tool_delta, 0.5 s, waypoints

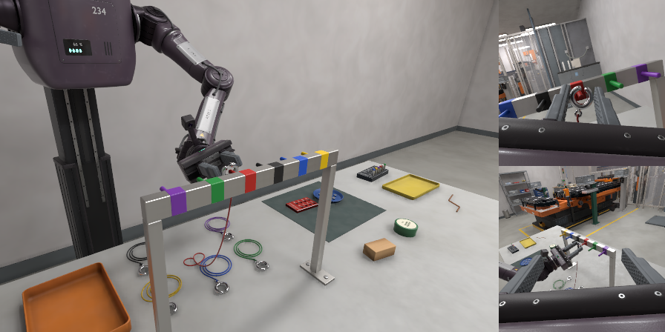R -396 -12 460, 98 17 -5, -6 4 -100, 110. L -37 186 479, 44 -23 -87, -81 33 -49, 33. Camera 492, 1 36 93, 100 -3 0

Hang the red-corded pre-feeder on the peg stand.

R500500500500500500500 L491498520500500500467
